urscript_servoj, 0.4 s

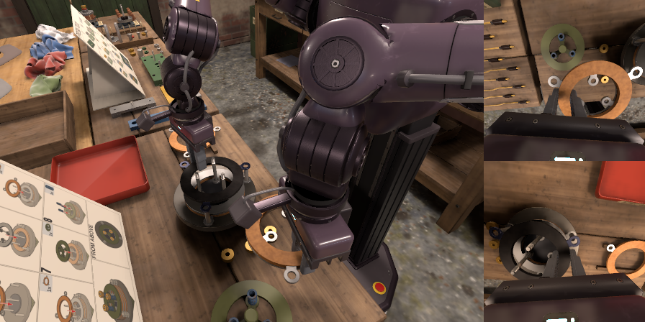R joints 122 20 -123 104 -63 24 -19, 463 -75 99, -1 0 -100, 19 -98 0, 21. L joints 139 55 -130 121 -78 23 -42, 411 258 150, 0 0 -100, -20 -98 0, 22. Torso joints 692. Base. Camera 574 424 537, -30 -68 -66, -90 44 -5
servoj([2.1366, 0.3484, -2.1382, 1.8215, -1.0977, 0.4275, -0.3360]) # right
rq_move(205) # right
servoj([2.4233, 0.9563, -2.2670, 2.1173, -1.3677, 0.4037, -0.7375]) # left
rq_move(205) # left
set_torso([0.692])
set_base([0.000, 0.000, 0.0000])

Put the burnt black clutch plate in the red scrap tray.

servoj([2.2366, 0.3830, -2.0984, 1.8238, -1.1747, 0.5314, -0.3514]) # right
rq_move(254) # right
servoj([2.4262, 0.9626, -2.2647, 2.1145, -1.3675, 0.4130, -0.7429]) # left
rq_move(254) # left
